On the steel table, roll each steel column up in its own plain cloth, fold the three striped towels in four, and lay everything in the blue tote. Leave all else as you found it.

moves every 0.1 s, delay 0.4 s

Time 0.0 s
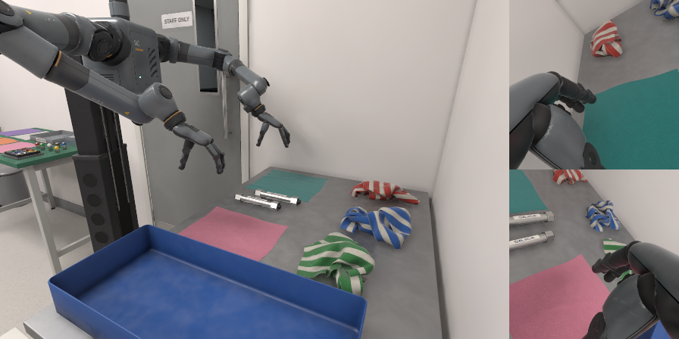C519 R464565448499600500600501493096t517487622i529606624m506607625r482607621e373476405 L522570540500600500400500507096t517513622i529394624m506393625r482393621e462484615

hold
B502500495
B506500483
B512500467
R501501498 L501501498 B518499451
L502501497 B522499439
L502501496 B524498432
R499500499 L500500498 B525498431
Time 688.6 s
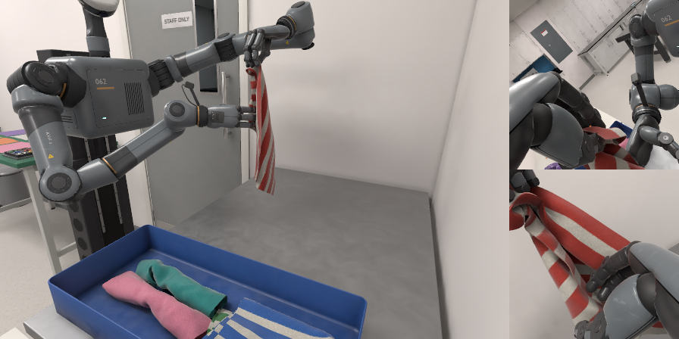C519 R497531479560513579579501439038t517520624i526574625m506574625r485575621e379570423 L503493474470593478574537556000t518457621i525441624m506442624r487447621e476475553

R498500503500505501500t500494500i501506500m500506500r499506500e502501505
R498500503499505501500t500498500i500502500m500501500r500502500e503501503
R498500504499504500500t500494500i501506500m500506500r499506500e504500501
R499500504499504500500t500498500i500502500m500501500r500502500e504499500
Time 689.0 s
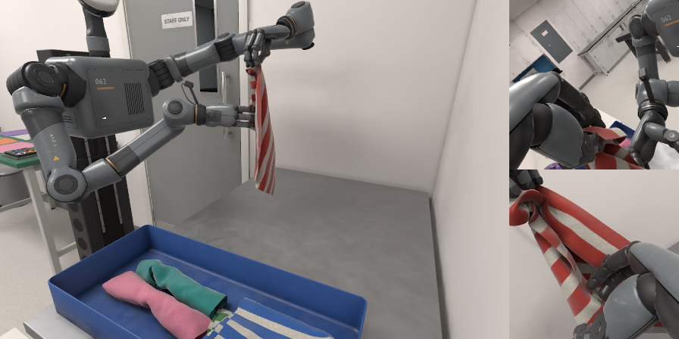C519 R496531481565514575576500434045t517516624i526577625m506578625r485577621e379571427 L503493474470593478574537556000t518457621i525441624m506442624r487447621e476475553

R499500503499505501500t500494500i501506500m500506500r499506500e505498500
R498499503500504501500
R499499502500503500500e502498500
Re502498498
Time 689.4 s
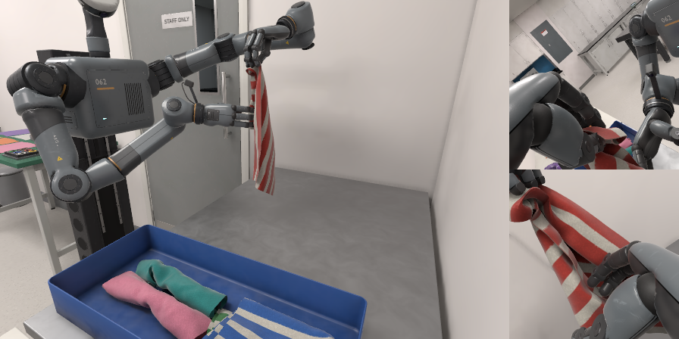C519 R496531482570516569570500429056t517511624i527583625m506583625r484583621e380572428 L503493474470593478574537556000t518457621i525441624m506442624r487447621e476475552

hold
hold
hold
hold
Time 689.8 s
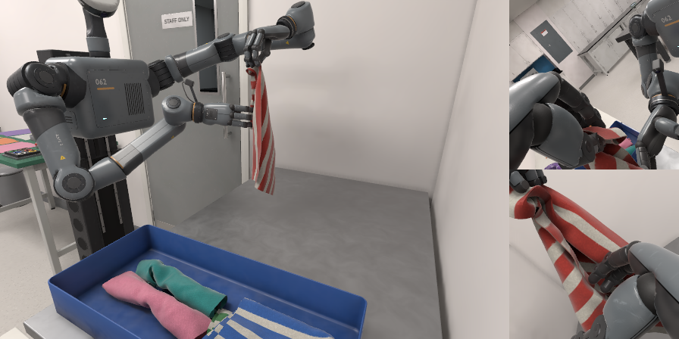C519 R495531483574517565566500425064t517506624i527587625m506587625r484588621e381571429 L503493474470593478574537556000t518457621i525441624m506442624r487447621e476475552

hold
hold
hold
hold
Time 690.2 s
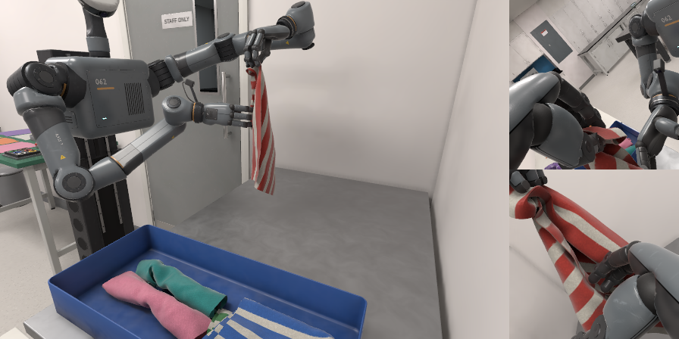C519 R496531483574517565566500425065t517506624i527588625m506588625r484588621e382571428 L503493474470593478574537556000t518457621i525441624m506442624r487447621e476475553

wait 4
R502500499500499500500
R504500497500498500500
R505500496500498500500
R505500496500498500500
R504500496500498500500
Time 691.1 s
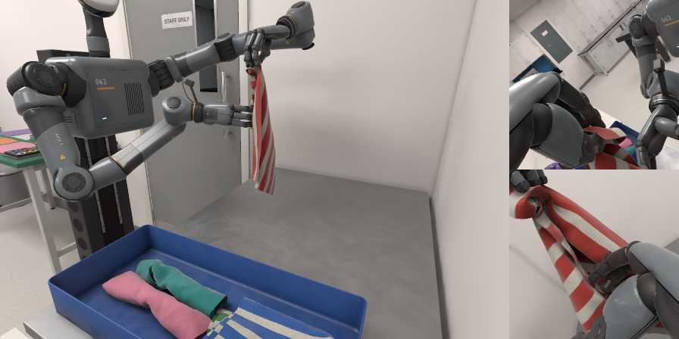C519 R496531483574517565566500425065t517506624i527588625m506588625r484588621e382571428 L503493474470593478574537556000t518457621i525441624m506442624r487447621e476475553

R504500497500498500500
R505500497
R505500496500498500500
R505500496
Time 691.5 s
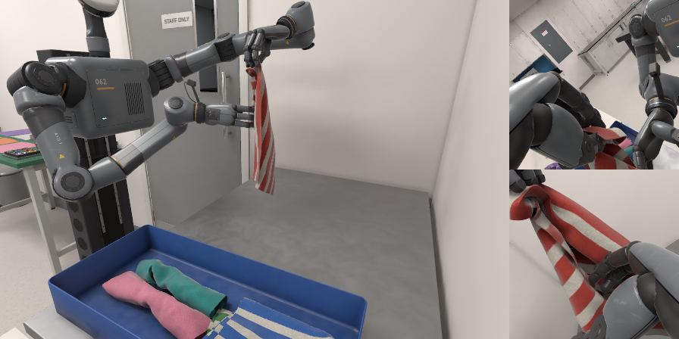C519 R498531481572517568569500427065t517506624i527588625m506588625r484588621e383570426 L503493474470593478574537556000t518457621i525441624m506442624r487447621e476475553

R504499496499498500500
R502499498
R500500500500500500500
hold
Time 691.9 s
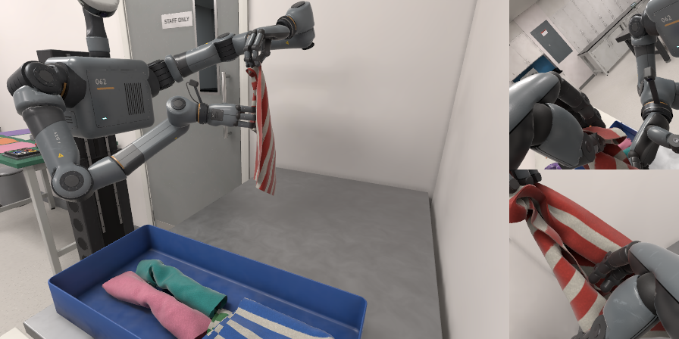C519 R500531480570517570570500429065t517506624i527588625m506588625r484588621e383569424 L503493474470593478574537556000t518457621i525441624m506442624r487447621e476475553

hold
R500500500
hold
hold
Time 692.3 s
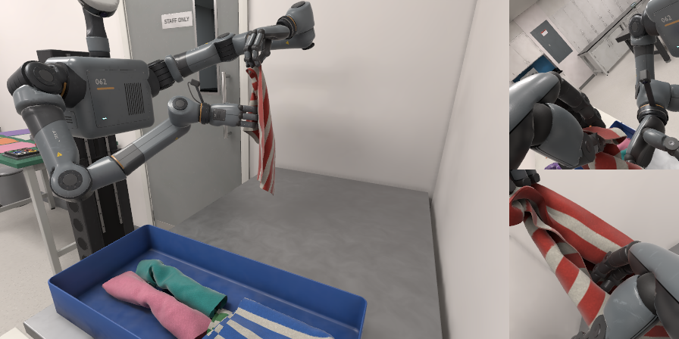C519 R501531479569517570571500430065t517506624i527588625m506588625r484588621e384568423 L503493473470593478574537556000t518457621i525441624m506442624r487447621e476475553

hold
hold
hold
hold
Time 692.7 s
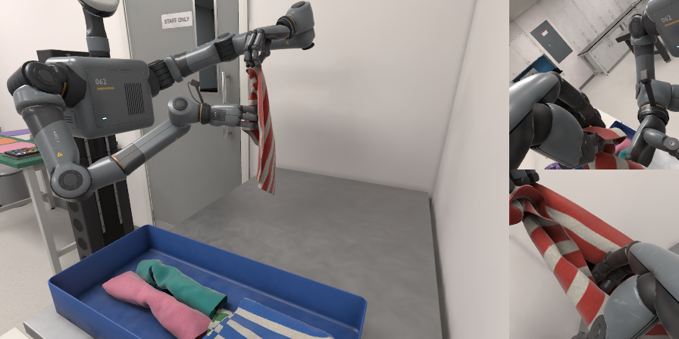C519 R501531479569517570571500430065t517506624i527588625m506588625r484588621e384568423 L503493474470593478574537556000t518457621i525441624m506442624r487447621e476475553

hold
hold
hold
hold
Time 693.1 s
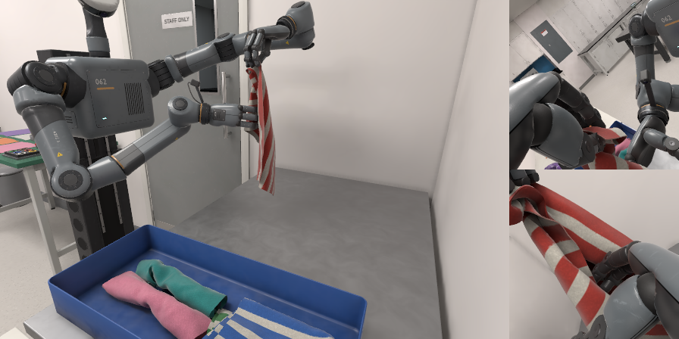C519 R501531479569517570571500430065t517506624i527588625m506588625r484588621e384568423 L503493474470593478574537556000t518457621i525441624m506442624r487447621e476475553

hold
hold
hold
hold
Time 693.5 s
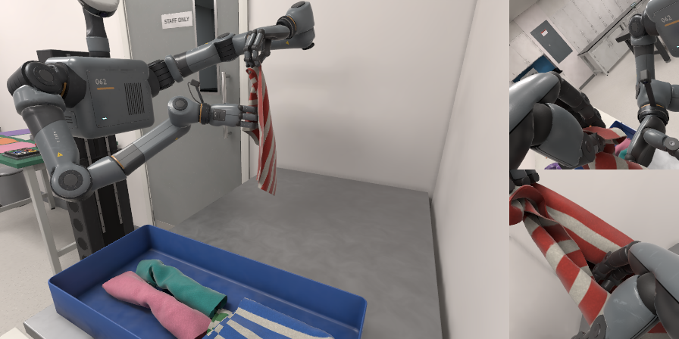C519 R501531479569517570571500430065t517506624i527588625m506588625r484588621e384568423 L503493474470593478574537556000t518457621i525441624m506442624r487447621e476475553

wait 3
R500499500497499503500
R500498501494499506500
R500497501493499507500
R500498501493500507500
